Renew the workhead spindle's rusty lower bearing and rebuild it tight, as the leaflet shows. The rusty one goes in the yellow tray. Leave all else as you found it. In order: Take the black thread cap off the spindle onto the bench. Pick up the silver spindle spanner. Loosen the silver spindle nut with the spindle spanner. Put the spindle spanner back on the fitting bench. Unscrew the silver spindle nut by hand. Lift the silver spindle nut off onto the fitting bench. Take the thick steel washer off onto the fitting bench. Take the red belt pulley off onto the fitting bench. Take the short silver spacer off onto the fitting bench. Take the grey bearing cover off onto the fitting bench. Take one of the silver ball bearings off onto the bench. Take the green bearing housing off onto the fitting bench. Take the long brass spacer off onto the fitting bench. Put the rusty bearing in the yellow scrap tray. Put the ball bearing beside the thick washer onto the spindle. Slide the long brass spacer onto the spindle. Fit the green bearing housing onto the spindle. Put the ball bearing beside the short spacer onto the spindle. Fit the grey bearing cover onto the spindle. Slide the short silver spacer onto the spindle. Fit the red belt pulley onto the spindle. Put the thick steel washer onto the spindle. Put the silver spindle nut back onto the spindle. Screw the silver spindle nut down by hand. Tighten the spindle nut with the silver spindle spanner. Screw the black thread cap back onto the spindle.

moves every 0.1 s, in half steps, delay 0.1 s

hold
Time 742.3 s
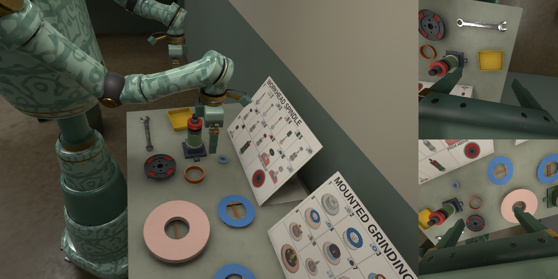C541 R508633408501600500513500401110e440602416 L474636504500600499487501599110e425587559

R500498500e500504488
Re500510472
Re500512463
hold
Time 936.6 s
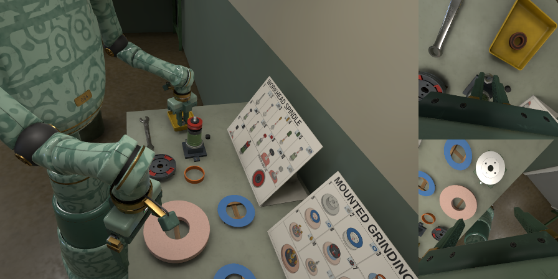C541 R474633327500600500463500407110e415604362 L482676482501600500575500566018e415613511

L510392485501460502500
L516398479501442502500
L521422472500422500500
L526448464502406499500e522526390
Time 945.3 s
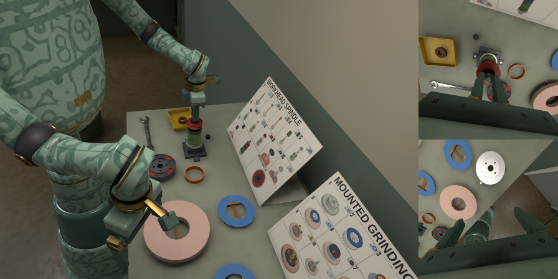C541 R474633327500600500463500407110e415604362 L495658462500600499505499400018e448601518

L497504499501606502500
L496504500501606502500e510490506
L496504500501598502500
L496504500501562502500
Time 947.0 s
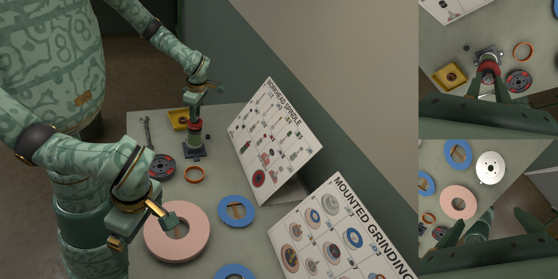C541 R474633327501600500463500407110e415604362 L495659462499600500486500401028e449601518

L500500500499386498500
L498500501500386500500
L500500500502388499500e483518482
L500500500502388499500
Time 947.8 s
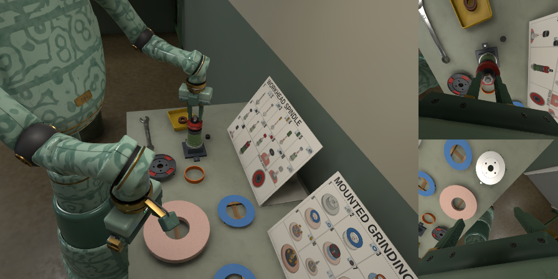C541 R474633327500600500463500407110e415604362 L495659462500600500600500504028e441608511

L501500497499388498500
L499500498501386497500
L500498500502386499500e476522458
L500498500500388500500
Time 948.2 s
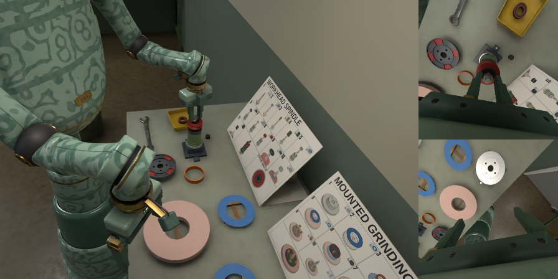C541 R474633327500600500463500407110e415604362 L495659462501600500561500579028e435613503

L500500500499388498500
L501500502501386497500
L498498501502386499500
L498498501500386500500
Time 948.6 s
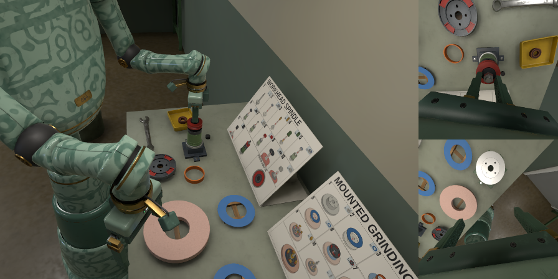C541 R474633327500600500463500407110e415604362 L495659463500600500479500598028e429617491

L500500500499388498500
L500500500501388497500
L500498500502394499500
L500498500502436499500
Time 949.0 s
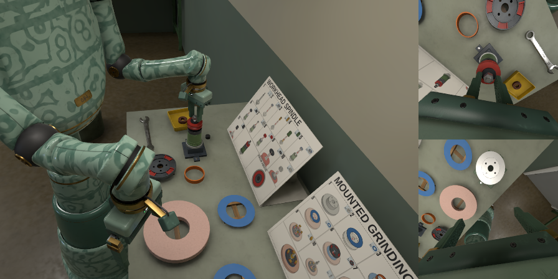C541 R474633327500600500463500407110e415604362 L495659462500600500412500548028e425618474

L500498500502480499472
hold
hold
hold
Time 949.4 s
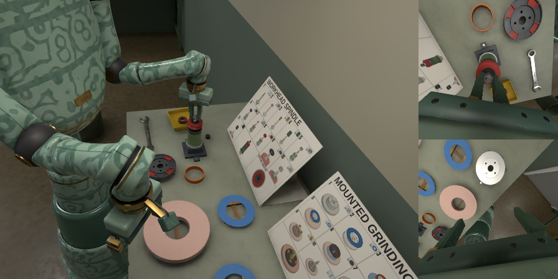C541 R474633327501600500463500407110e415604362 L495659462500600500405500530018e424618472

L503500501500508500500
L502500499500548500500e508502537
L502500499500592500500
L502500499500612500500
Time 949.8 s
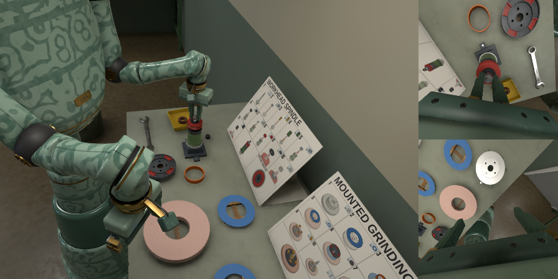C541 R474633327501600500463500407110e415604362 L495659462500600500415500553018e426618479

L500500500501616502500
L500500500501616502500e529488578
L500500500501616502500
L500500500501616502500
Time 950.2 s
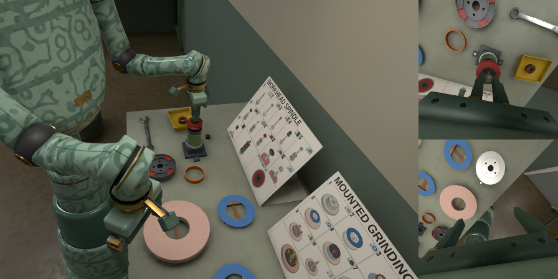C541 R474633327500600500463500407110e415604362 L495659462501600500487500599018e431616496

L500500500501616502500
L498500501501616502500
L498500501502616503500e526478538
L498500501504616502500
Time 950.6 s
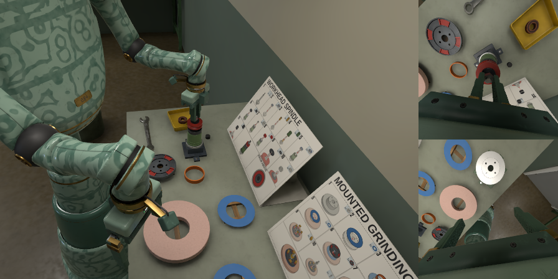C541 R474633327501600500463500407110e415604362 L495659462501600499568500573018e437611507

L498500501503616501500
L498502501501616502500e522480526
L498502501501616502500
L498502501501614502500e519482521
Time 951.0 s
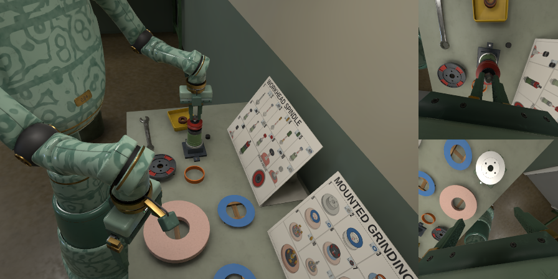C541 R474633327501600500463500407110e415604362 L495659462500600500600500493018e442606513

L498502501501614502500
L498502501501614502500e516484516
L498502501501614502500
L498502501501614502500e516486512
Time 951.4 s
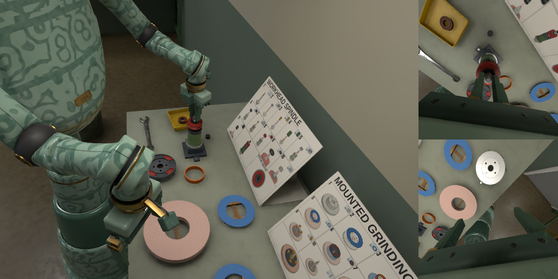C541 R474633327501600500463500407110e415604362 L495659462500600500558499418018e446602517

L500502500501614502500
L500502500501616502500
L500502500501616502500e513488506
L500502500501614502500
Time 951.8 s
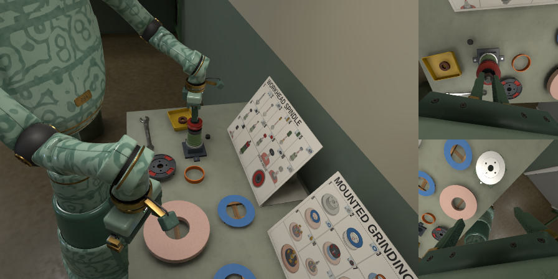C541 R474633327501600500463500407110e415604362 L495659462500600500473500404018e450599520

L500502500501614502500
L500502500501614502500e510490506
L497502499501606502500
L497502499501566502500
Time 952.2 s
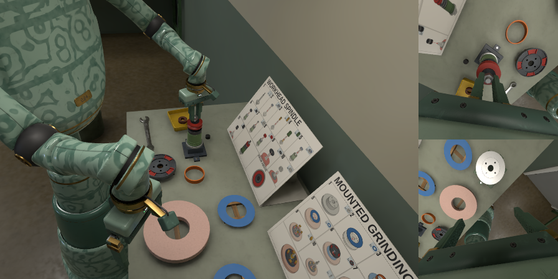C541 R474633327501600500463500407110e415604362 L495659463500600500409500458018e452596521

hold
hold
hold
L497502499501500502510
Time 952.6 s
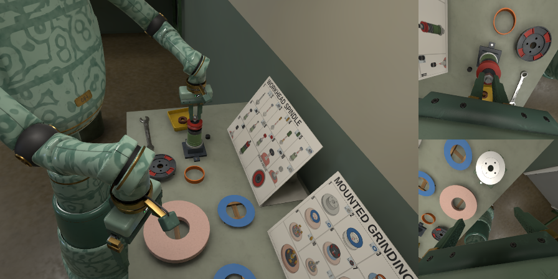C541 R474633327500600500463500407110e415604362 L495659463500600500403500476018e453596521

hold
hold
hold
L500498500499474498500
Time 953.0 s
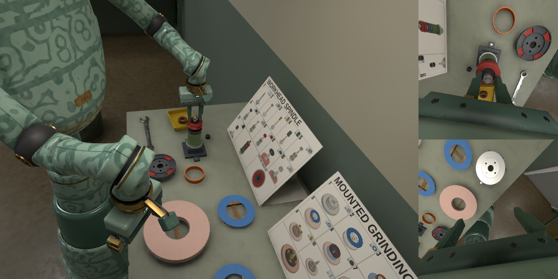C541 R474633327500600500463500407110e415604362 L495659462500600501403500477028e453596521

L500498500499428498500e490510494
L500500500500396500500
L499500498500388500500
L499500498501386497500e486514492
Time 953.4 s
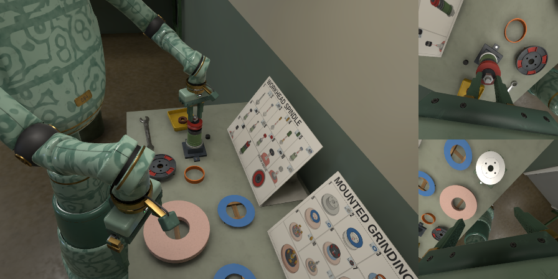C541 R474633327500600500463500407110e415604362 L495659462499600500432499427028e451598520

L500498500501386497500
L500498500500388500500e484516488
L500500500500388500500
L500500500502386499500
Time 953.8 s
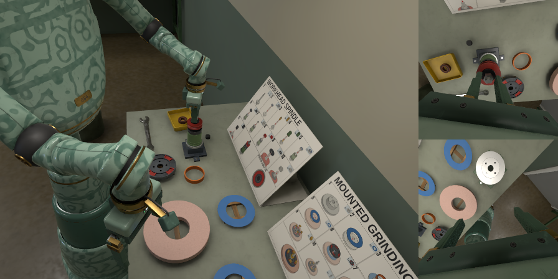C541 R474633327500600500463500407110e415604362 L495659462499600499512499401028e447601518

L500500500502386499500e483518487
L500498500501388497500
L500498500501388497500
L500500500502386499500e481518479
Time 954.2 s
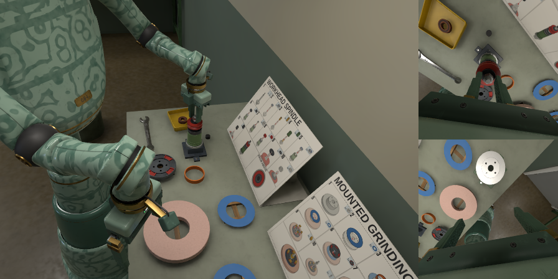C541 R474633327500600500463500407110e415604362 L495659462500600500584499445028e444605515

L500500500500386500500
L499500498499388498500e478522474
L499500498501388497500
L500498500500386500500
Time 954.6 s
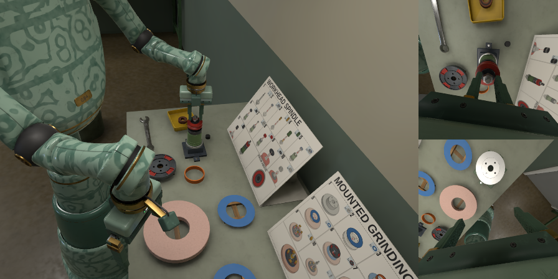C541 R474633327500600500463500407110e415604362 L495659462500600500596500529028e439610509

L498498501500386500500e477520465
L498500501502388499500
L500500500501388497500
L500500500499386498500e472522447
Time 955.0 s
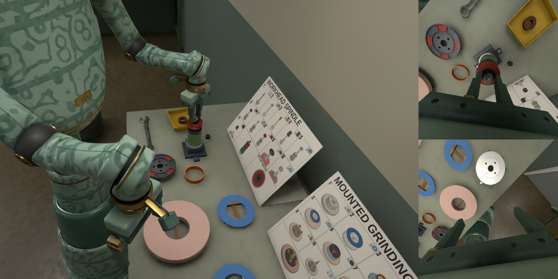C541 R474633327500600500463500407110e415604362 L495659462500600500539500592028e434614501

Re504498507 L500498500499386498500
L500498500502388499500
L501498502502388499500
L500500500500412500500
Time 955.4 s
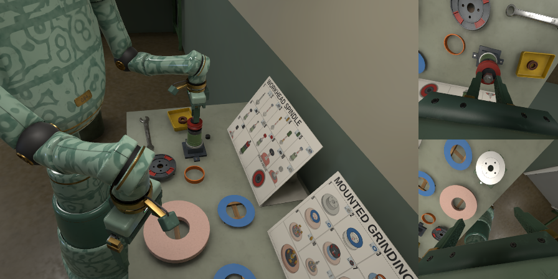C541 R474633327501600500463500407110e416604363 L495659462500600500455500589028e428618487

L499500498500458500500
L500500500502490499472
hold
hold
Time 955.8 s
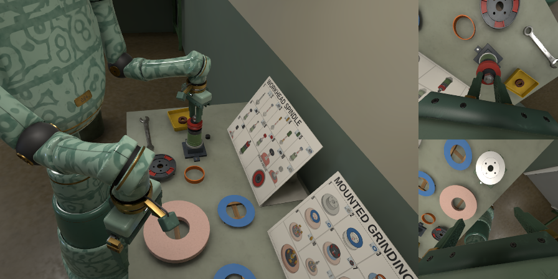C541 R474633327501600500463500407110e416604363 L495659462499600500430499572018e427618483

hold
L500498500500528500500
L500498500500574500500
L500498500500604500500
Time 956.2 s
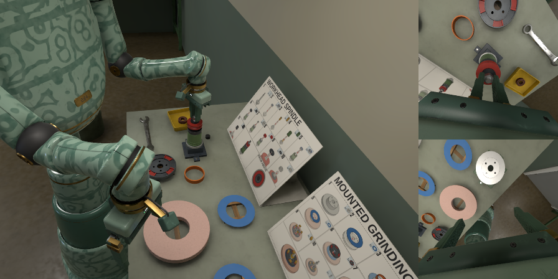C541 R474633327500600500463500407110e416604363 L495659462500600500444500583018e428618488

L500500500500614500500
L500500500501614502500
L500500500501614502500
L500500500501614502500
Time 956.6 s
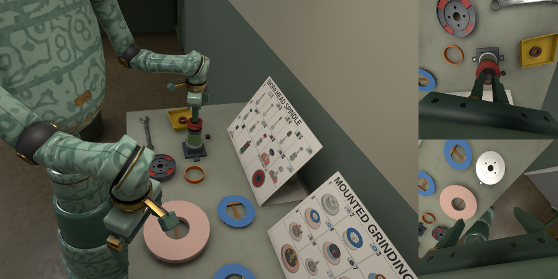C541 R474633327501600500463500407110e416604363 L495659462501600500526500597018e434614502

L498500501501614502500
L498500501501614502500
L498500501501614502500e523480528
L498500501501614502500
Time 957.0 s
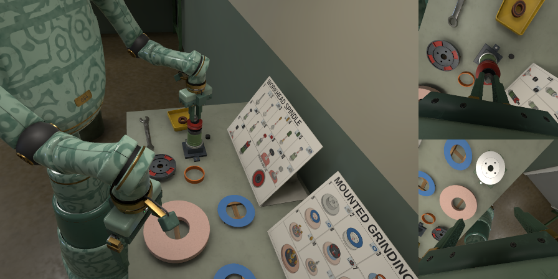C541 R474633327501600500463500407110e416604363 L495659462501600499591500542018e440609510

L498500501503614501500
L498500501501612502500e521482520
L498500501501612502500
L498500501501614502500
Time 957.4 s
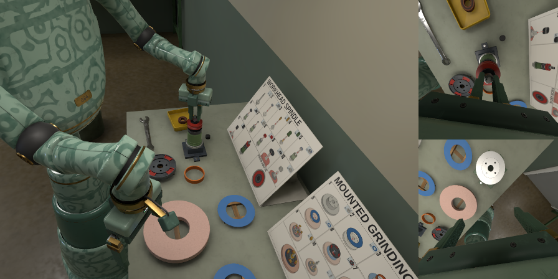C541 R474633327500600500463500407110e416604363 L495659462500600499590500457018e445604515

L498500501501614502500e516484512
L498500501501614502500
L498500501501614502500
L498500501501614502500e514488508
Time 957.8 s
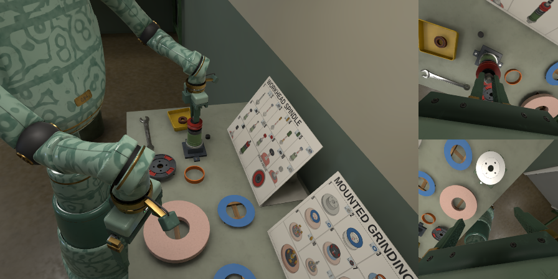C541 R474633327501600500463500407110e416604363 L495659462500600500525500403018e448600519

L500500500501614502500
L500500500501612502500
L498502501501612502500e513488506
L498502501501614502500
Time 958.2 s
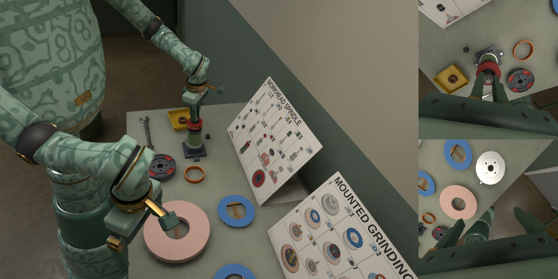C541 R474633327501600500463500407110e416604363 L495659462500600500442500419018e451598521

L498502501501614502500e509490504
L497502499501588502500
L497502499501542502500
hold
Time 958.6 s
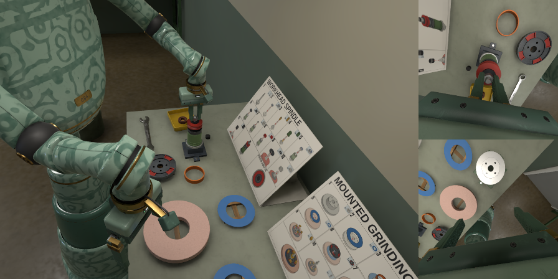C541 R474633327501600500463500407110e416604363 L495659462500600500403500478018e453596521

hold
L497502499500498500510
hold
hold
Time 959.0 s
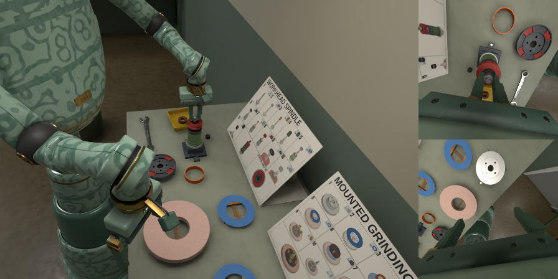C541 R474633327500600500463500407110e416604363 L495659462500600500402500479028e453596521

hold
L500498500500492500500
L500498500500452500500
L500498500500408500500e492512493
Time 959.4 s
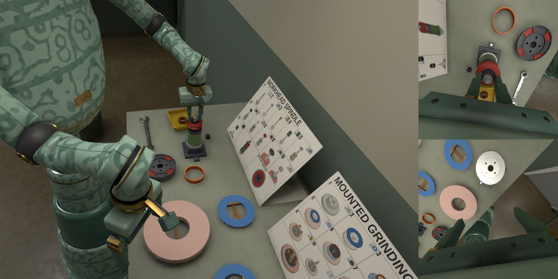C541 R474633327500600500463500407110e416604363 L495660462500600500404500471028e453596521

L500498500500390500500
L500500500500388500500
L500500500501386497500e485516490
L500500500501386497500
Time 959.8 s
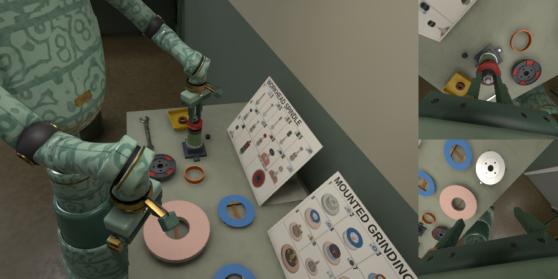C541 R474633327500600500463500407110e416604363 L495660462499600500457499410028e450599519

L500498500502386499500
L497498499500388500500e486516487
L500500500499388498500
L500500500501386497500
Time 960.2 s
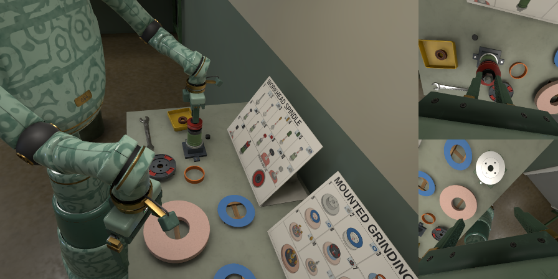C541 R474633327500600500463500407110e416604363 L495659462500600499541499409028e447602517

L500498500502386499500e483518482
L500498500500388500500
L500500500500388500500e481520479
L500500500502386499500
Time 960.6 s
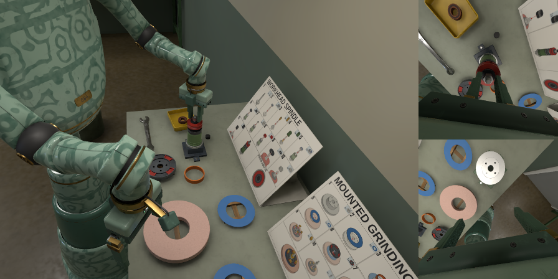C541 R474633327501600500463500407110e416604363 L495659462500600499596500473028e443606513

L497500499502386499500
L500500500501388497500e476520470
L500500500499388498500
L500500500500386500500
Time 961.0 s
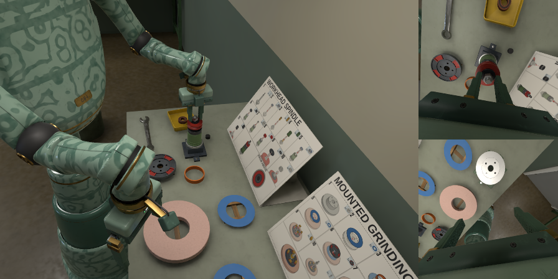C541 R474633327501600500463500407110e416604363 L495659462500600500583500556028e438611507

L500498500500386500500e476522458
L500498500501388497500
L500500500501388497500
L500500500500386500500
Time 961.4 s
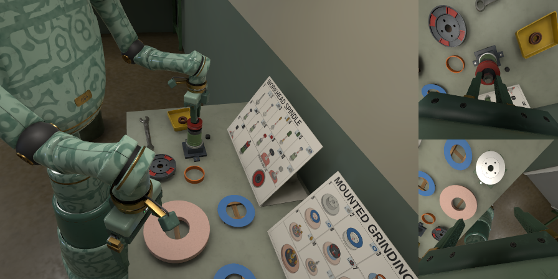C541 R474633327500600500463500407110e416604363 L495659462500600500510500600028e432615498

L500498500500386500500
L500498500501396497500
L497500499502436499500
L497500499502478499472
